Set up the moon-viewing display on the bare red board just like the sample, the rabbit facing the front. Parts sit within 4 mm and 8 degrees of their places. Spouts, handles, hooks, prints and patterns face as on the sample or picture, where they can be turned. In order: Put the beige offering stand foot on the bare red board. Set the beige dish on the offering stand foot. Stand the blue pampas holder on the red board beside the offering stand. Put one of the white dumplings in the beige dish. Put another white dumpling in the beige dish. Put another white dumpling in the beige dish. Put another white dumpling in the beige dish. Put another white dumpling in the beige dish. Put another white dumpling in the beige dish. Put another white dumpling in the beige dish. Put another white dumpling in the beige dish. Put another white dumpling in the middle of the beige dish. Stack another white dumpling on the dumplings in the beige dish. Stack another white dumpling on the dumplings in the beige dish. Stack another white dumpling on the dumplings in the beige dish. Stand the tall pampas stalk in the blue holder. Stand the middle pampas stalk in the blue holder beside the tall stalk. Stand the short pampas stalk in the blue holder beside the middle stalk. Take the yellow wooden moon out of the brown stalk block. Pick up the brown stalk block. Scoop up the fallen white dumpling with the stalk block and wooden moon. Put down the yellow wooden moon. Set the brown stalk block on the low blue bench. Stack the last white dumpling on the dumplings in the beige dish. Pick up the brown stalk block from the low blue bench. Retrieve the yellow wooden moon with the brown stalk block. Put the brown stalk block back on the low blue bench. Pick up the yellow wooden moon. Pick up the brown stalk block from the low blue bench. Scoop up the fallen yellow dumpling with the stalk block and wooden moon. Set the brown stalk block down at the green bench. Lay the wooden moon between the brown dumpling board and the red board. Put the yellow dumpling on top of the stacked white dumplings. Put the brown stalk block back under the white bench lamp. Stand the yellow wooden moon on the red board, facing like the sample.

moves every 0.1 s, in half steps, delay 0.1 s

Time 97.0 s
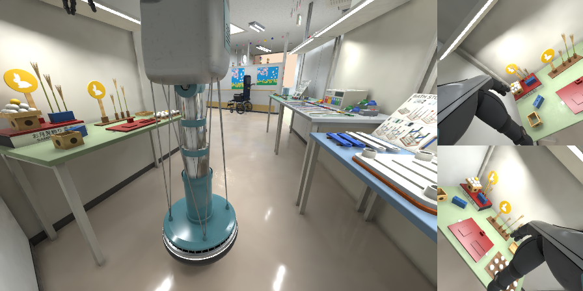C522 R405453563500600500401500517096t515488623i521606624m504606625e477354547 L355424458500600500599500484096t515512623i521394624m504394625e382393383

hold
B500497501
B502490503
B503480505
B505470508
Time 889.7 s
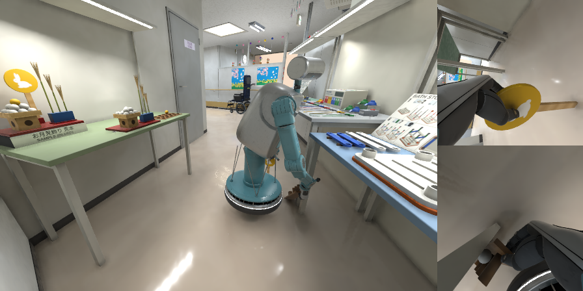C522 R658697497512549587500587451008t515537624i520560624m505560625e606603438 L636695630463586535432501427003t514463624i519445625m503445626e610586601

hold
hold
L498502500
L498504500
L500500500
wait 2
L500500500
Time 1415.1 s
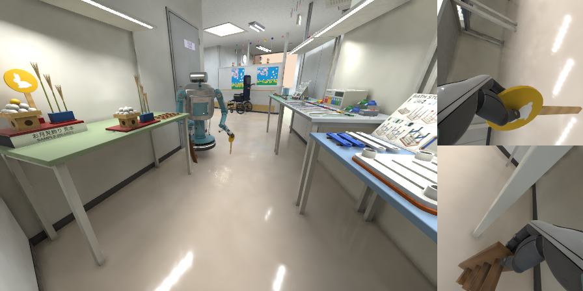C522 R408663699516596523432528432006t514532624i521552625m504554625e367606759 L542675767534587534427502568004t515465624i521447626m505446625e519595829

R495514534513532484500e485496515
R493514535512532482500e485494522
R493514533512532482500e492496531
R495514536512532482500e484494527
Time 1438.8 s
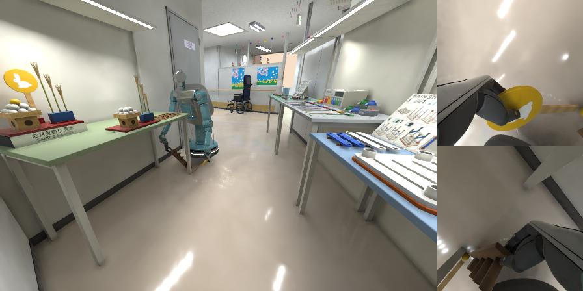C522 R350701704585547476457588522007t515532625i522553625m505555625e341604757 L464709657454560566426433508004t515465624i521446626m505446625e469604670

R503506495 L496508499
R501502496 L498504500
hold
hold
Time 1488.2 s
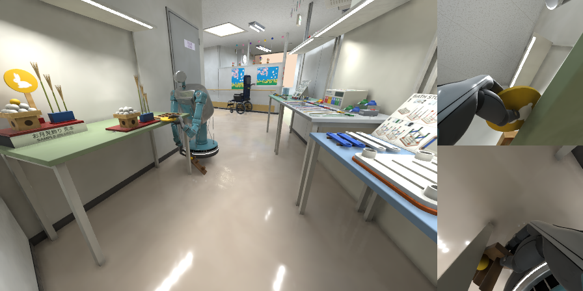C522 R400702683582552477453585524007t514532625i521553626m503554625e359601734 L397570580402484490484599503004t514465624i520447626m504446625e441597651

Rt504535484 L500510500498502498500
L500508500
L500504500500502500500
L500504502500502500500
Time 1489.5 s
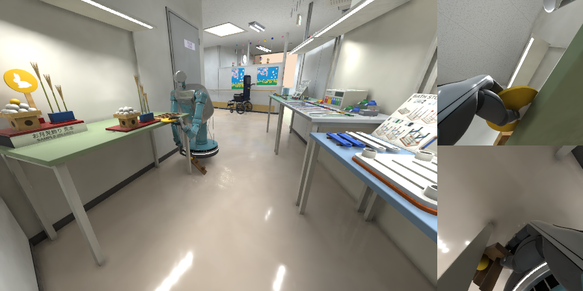C522 R400702683582552477453585524007t514532625i521553626m503554625e359601734 L397572580401486492485599502004t514465624i520447626m504446625e443597650

L501502504498498498500
L501500504498498498500
L499500506498496498500
hold
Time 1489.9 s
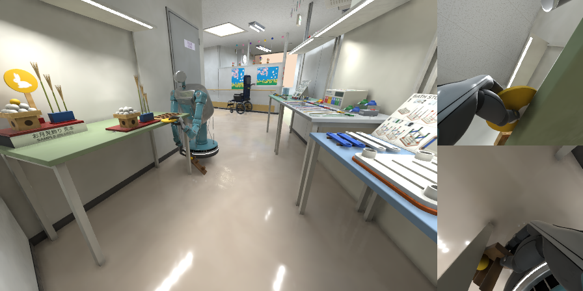C522 R400702683582552477453585524007t514532625i521553626m503554625e359601734 L397573581401487491487599501004t514465624i520447626m504446625e443598652

L499500504
L502502502
L502502502500498500500
hold
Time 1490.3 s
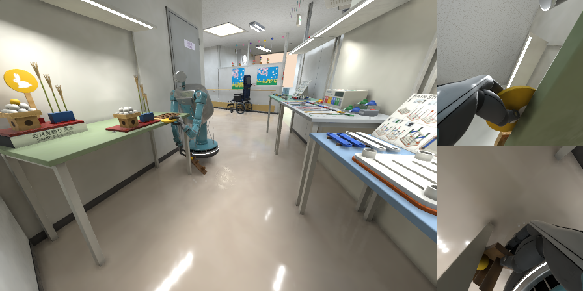C522 R400702683582552477453585524007t514532625i521553626m503554625e359601734 L397573582401487489487599501004t514465624i520447626m504446625e442598653

hold
hold
hold
L500502500
hold
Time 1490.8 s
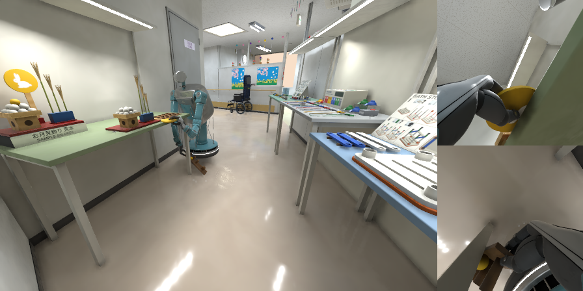C522 R400702683582552477453585524007t514532625i521553626m503554625e359601734 L397573582401487489487599501004t514465624i520447626m504446625e442599653

hold
hold
Lt500492498i500505498m501503499
Lt499500500i500501500m500501500
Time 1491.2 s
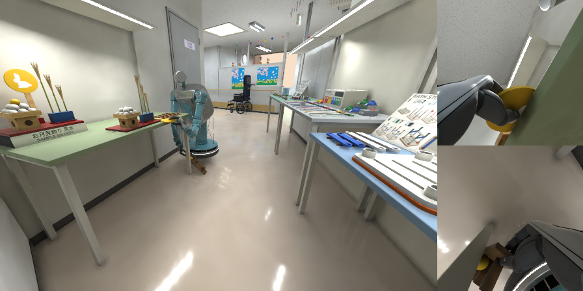C522 R400702683582552477453585524007t514532625i521553626m503554625e359601734 L397573582401487489487599501004t514465624i520447626m504446625e442599653

Lt500501500i500499500m500499500
Lt500502500i500499500m500498500
Li500496500m500498499
Lt500502500i500496500m500497500
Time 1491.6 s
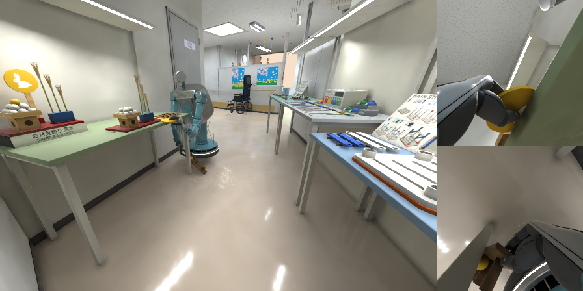C522 R400702683582552477453585524007t514532625i521553626m503554625e359601734 L397573582401487489487599501007t514468625i520446626m504444626e443599653

Lt500508500i500486499m500491500
Lt501507500i500483499
Lt501503500i501488498
Lt501498500i501497499
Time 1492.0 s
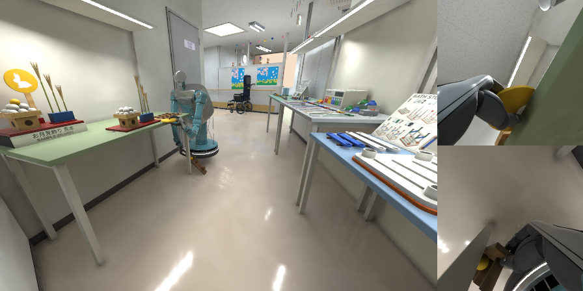C522 R400702683582552477453585524007t514532625i521553626m503554625e359601734 L397574582401487489487599501024t515474625i520433626m504436626e443599653

Li501503500
Rt503535484
hold
L500502500
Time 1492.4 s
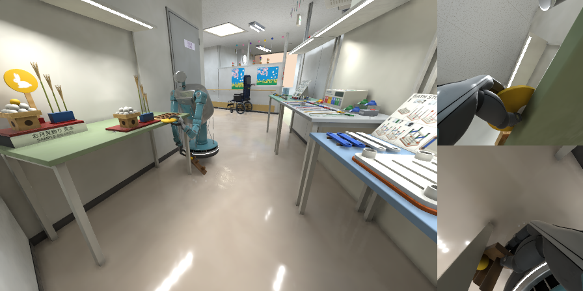C522 R400702683582552477453585524007t513532625i521553625m503555625e359601734 L397574582401487489487599501022t515472625i521434626m504435626e443599653

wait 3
R500498500498500498500
hold
hold
L515500499t500504500i500496500m500495500
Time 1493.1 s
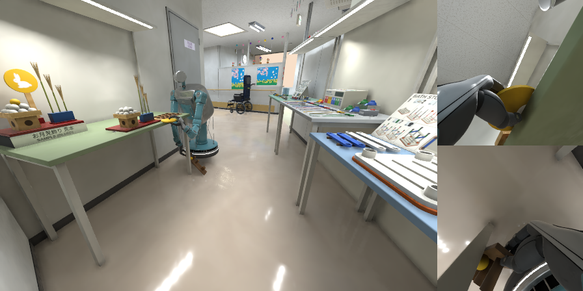C522 R400702683582552477453585524007t513532625i521553625m503555625e359601734 L397574582401487489487599501022t515472625i521435626m504435626e442599653

L529500498t500510500i500490500m500490500
L546500495
L554500495
L558500495
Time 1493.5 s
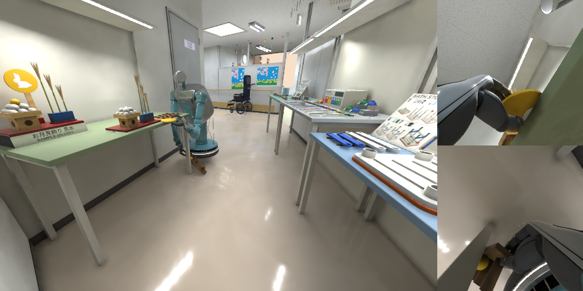C522 R400702683582552477453585524007t513532625i521553625m503555625e359601734 L404574581401487489487599501039t515480625i521426626m504426626e445599653

L560500496
L560500494
L560502494502502500500
L555510499512502502500
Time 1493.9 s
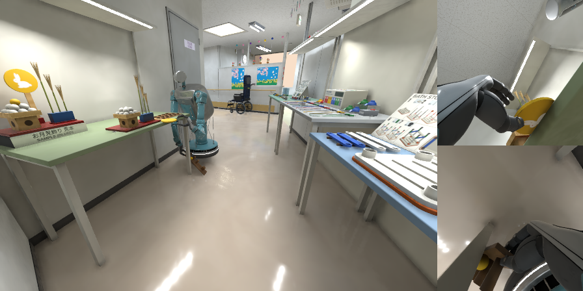C522 R400702683582552477453585524007t513532625i521553625m503555625e359601734 L417574580401487489487599501041t515481625i521425626m504425626e452599651

L548518504522504504500
L542522506529504508500
L537526507535504509500
L535530509539506510500
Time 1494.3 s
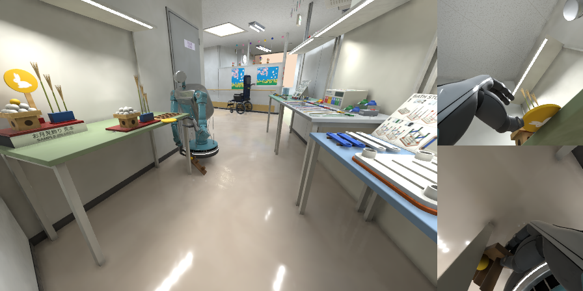C522 R400702683582552477453585524007t513532625i521553625m503555625e359601734 L427578581402485489483597518041t515481625i521425626m504425626e457600654

L535530509539506510500
L537530509537506509500
L536528511537506509500
L535530511537506509500
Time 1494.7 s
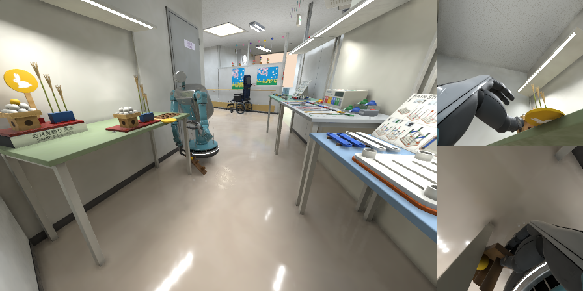C522 R400702683582552477453585524007t513532625i521553625m503555625e359601734 L435584583402482489479587545041t515481625i521425626m504425626e460603662

L535530509537504509500
L535530509537504509500
L534530513537506507500
L536532515538506506500e536502544
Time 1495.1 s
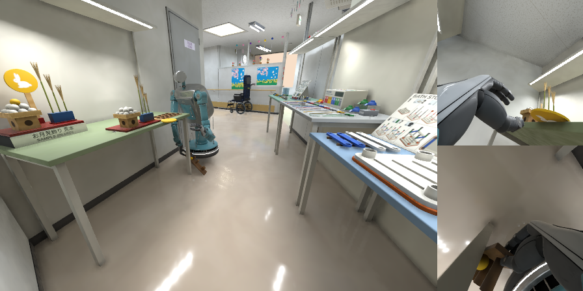C522 R400702683582552477453585524007t513532625i521553625m503555625e359601734 L442590585403478487475570567041t515481625i521425626m504425626e464605671

L535534517538506502500
L534534523537508497500
L533536527536508493500
L533538529537508489500
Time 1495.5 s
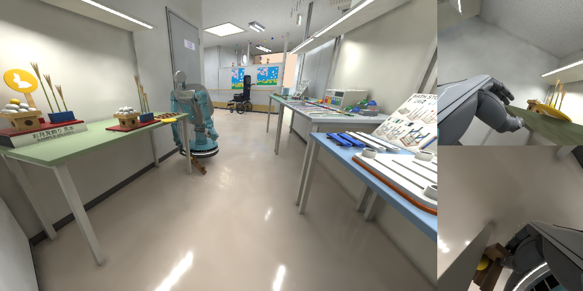C522 R400702683582552477453585524007t513532625i521553625m503555625e359601734 L450598589403482486479548585041t515481625i521425626m504425626e472605680

L531540531535508487500
L530540533535510487500
L531540531535510487500
L531540531535510487500
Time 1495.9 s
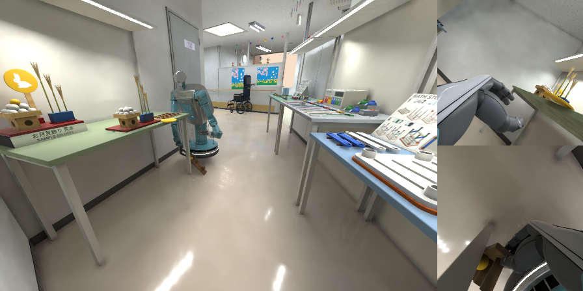C522 R400702683582552477453585524007t513532625i521553625m503555625e359601734 L456606596401494489488525596041t515481625i521425626m504425626e482602689

L531538531535508487500
L531538531535508487500
L531540531535510487500
L531540531535510487500
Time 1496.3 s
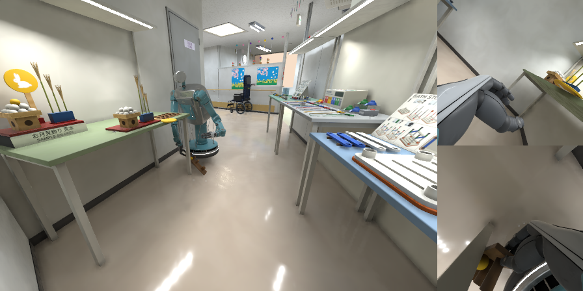C522 R400702683582552477453585524007t513532625i521553625m503555625e359601734 L463615603400506496496500600041t515481625i521425626m504425626e493596695

L531540531535510487500
L531540529535508487500
L531540529535510487500
L531540531535510487500
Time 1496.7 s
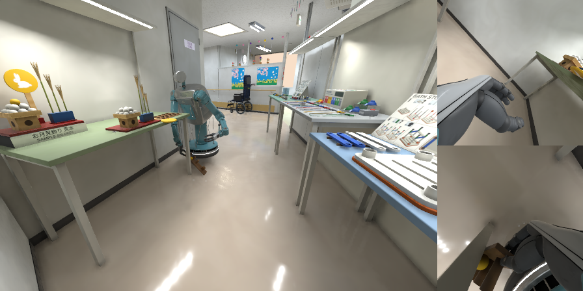C522 R400702683582552477453585524007t513532625i521553625m503555625e359601734 L469624609401515505501474597041t515481625i521425626m504425626e503589696

L531542531535510487500
L529540530535508487500
L529540528535508487500e533466476
L529538528535510487500
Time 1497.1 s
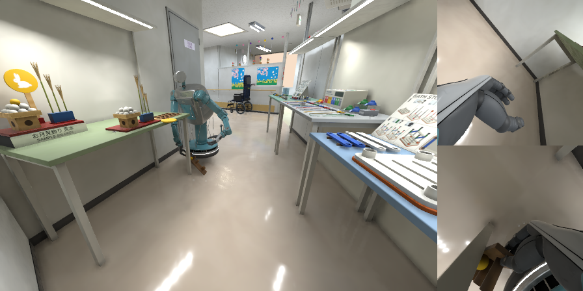C522 R400702683582552477453585524007t513532625i521553625m503555625e359601734 L476633616404521516504450586041t515482625i521425626m504425626e510582694

L527536526533510488500
L520528520524506491500
L512518511513504495500
L505508505507502497500
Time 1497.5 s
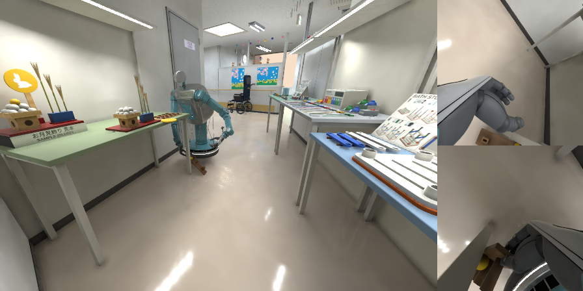C522 R400702683582552477453585524007t513532625i521553625m503555625e360601734 L481640621406523526504433574041t515482625i521425626m504425626e515577688

L502502500
Rt504535484m502489495
hold
hold
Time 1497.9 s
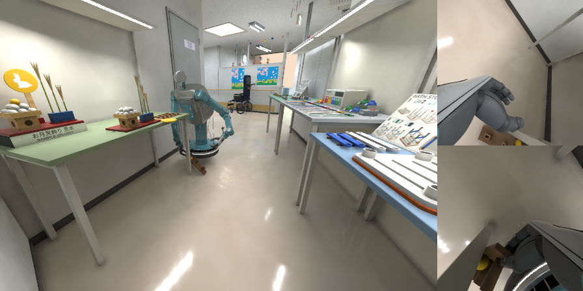C522 R400702683582552477453585524007t513532625i521553625m504555626e360601734 L481641622407524527504431572041t515482625i521425626m504425626e515577687

hold
Rm500490496 L498500500
hold
hold
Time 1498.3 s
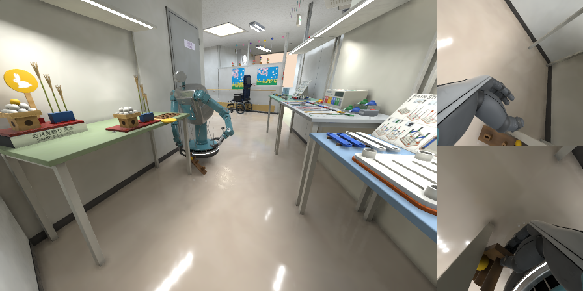C522 R400702683582552477453585524007t513532625i521553625m506555626e360601734 L481641622407524527504431573041t515482625i521425626m504425626e515577687

hold
L498500500
L494504499
L486512497498500498500
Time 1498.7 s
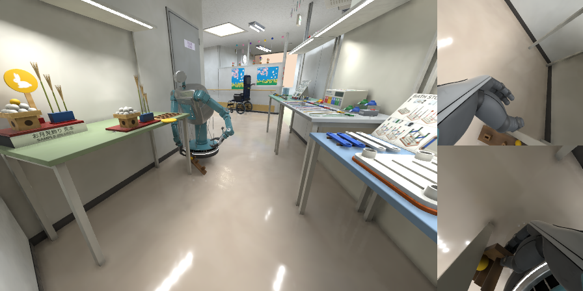C522 R400702683582552477453585524007t513532625i521553625m506555626e360601734 L481641622407524527504431573041t515482625i521425626m504425626e515577687

Rt505535484m499490495 L475522495499500496500e500502492
L464530495499502494500e501500486
L454538495498502491500e497504483
L446546495496502491500e493508484
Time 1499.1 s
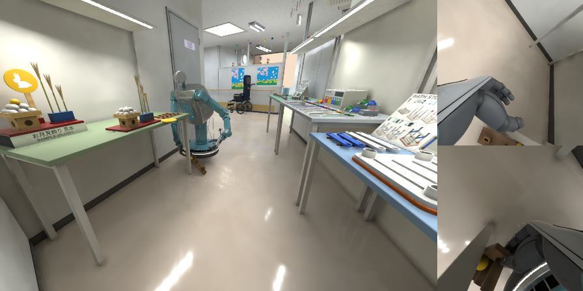C522 R400702683582552477453585524007t513532625i521553625m504555626e359601734 L475646621408527528502432573041t515482625i521425626m504425626e515577686

L437550500494502489500e493508482
L432554505494502489500e492508480
L429556510493502486500e492506478
L427558518491502486500e491508476
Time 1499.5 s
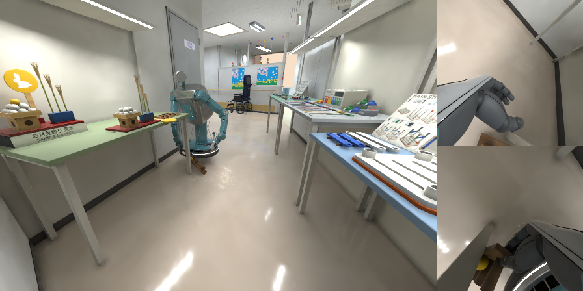C522 R400702683582552477453585524007t513532625i521553625m504555626e359601734 L461657621411535528498435576041t515482625i521425626m504425626e513579682

L425556526491502486500e491506476
L430554535489504484500e491506474
L436550542487504483500e493504474
L443544550485504483500e493502474
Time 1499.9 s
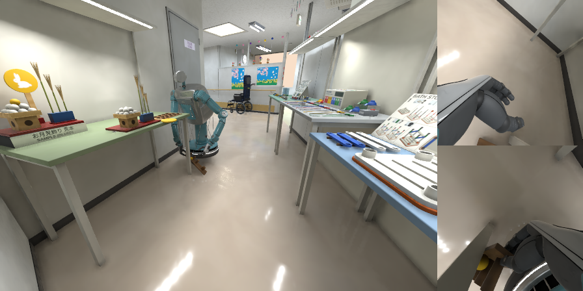C522 R401702683582552476453585524007t513532625i521553625m504555626e360601734 L446670627416547527493441581041t515482625i521425626m504425626e511581677

Rt506535484m501489495 L454540556485504483500e493502474
L465534560485504483500e493500474
L479528563485502483500e495498475
L491520564483504484500e495496475
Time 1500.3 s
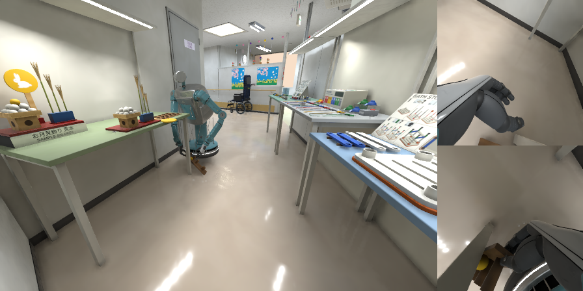C522 R400702683582552477453585524007t514532625i521553625m506555626e359601734 L437678639423560524489451587041t515482625i521425626m504425626e509582671

L502514562483504484500e496496477
L511506559485502485500e496496479
L520502555485502485500e498494479
L527498550484504487500e498494481
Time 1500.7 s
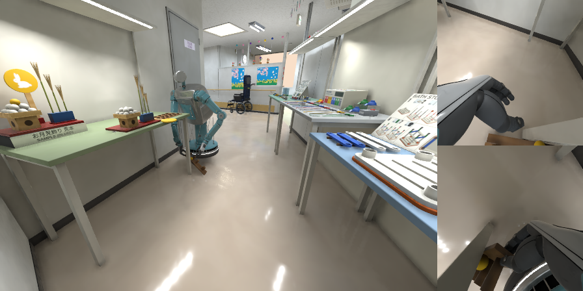C522 R400702683582552477453585524007t514532625i521553625m506555626e359601734 L438681651431570517486464592041t515482625i521425626m504425626e508581667

L530494545486504489500e499494484
L531490539488502489500e499494485
L532490533490500490500e498494487
L530490524489500492500e500494490
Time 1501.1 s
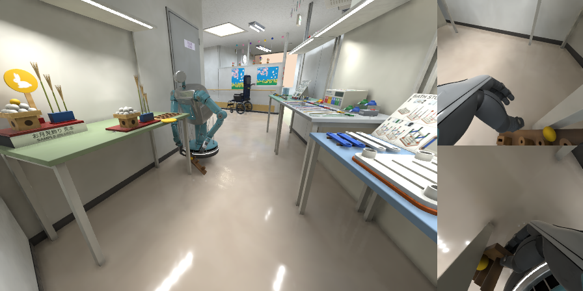C522 R400702683582552477453585524007t514532625i521553625m506555626e359601734 L445680660438577511485475596041t515482625i521425626m504425626e508579663

L527490520491502494500e500496492
L520492514495502495500e502496492
L513494509496500497500e499498494
Rt507535484m499490495 L505496505498500498500e500500498
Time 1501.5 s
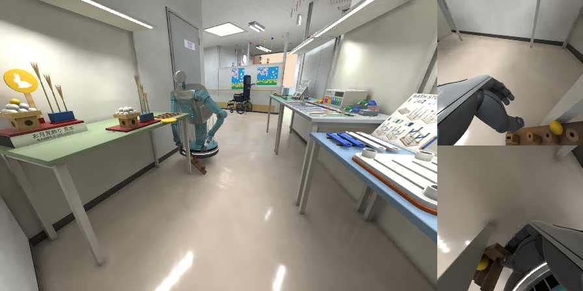C522 R400702683582552477453585524007t514532625i521553625m506555626e359601734 L450678664441581507485481597041t515482625i521425626m504425626e508578661

L502498502
hold
hold
hold
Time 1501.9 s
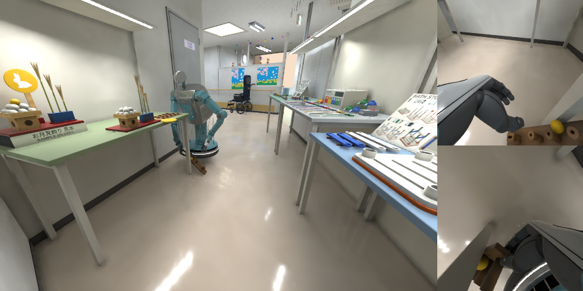C522 R400702683582552477453585524007t514532625i521553625m504555625e359601734 L451677664442581506485481597041t515482625i521425626m504425626e508578661

Lt500503500i500496500m500503498
Lt500511501i498487501m501517488
Lt500522500i496477500m501528471
Lt500525498i495477498m502524461
Lt500520497i496483497m501514467
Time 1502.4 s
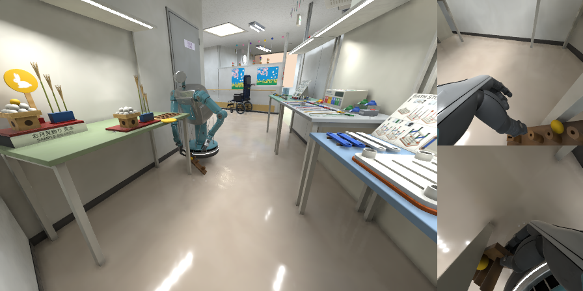C522 R400702683582552476453585524007t514532625i521553625m504555625e359601734 L451677664442581506485481597054t515497626i518406627m505449605e508578661

hold
Lm501502493
Lm500501494
Lm500500495
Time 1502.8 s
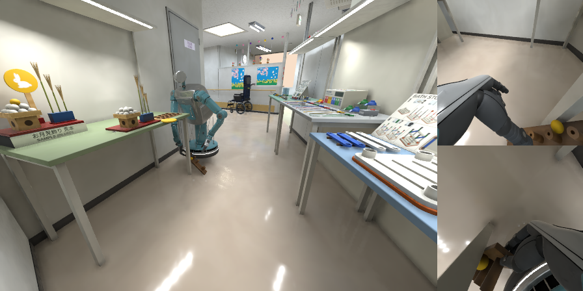C522 R400702683582552476453585524007t514532625i521553625m504555625e359601734 L451677664442581506485481597071t515512623i515394624m506457579e508578661

hold
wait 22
Lt500491502i500508502
Lt500486502i500514502
Lt500484501i500516501
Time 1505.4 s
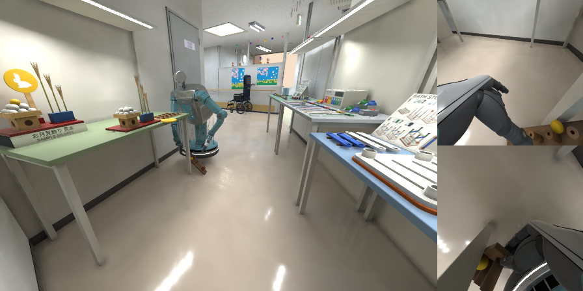C522 R400702683582552476453585524007t514532625i521553625m504555625e359601734 L451677664442581506485481597069t515510623i515396624m506457574e508578661

Lt500488500i500512500
Lt500490500i500510500
Lt500488500i500512500
Lt500497500i500501500
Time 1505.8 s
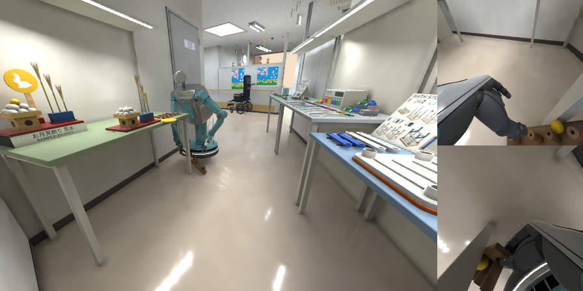C522 R400702683582552476453585524007t514532625i521553625m504555625e359601734 L451677664442581506485481597042t515493624i515414626m506457574e508578661

Lt500494500i500504500m500500499
Lt500500499i500503500m500499500
Lt500497500
Lt500497500i500504500
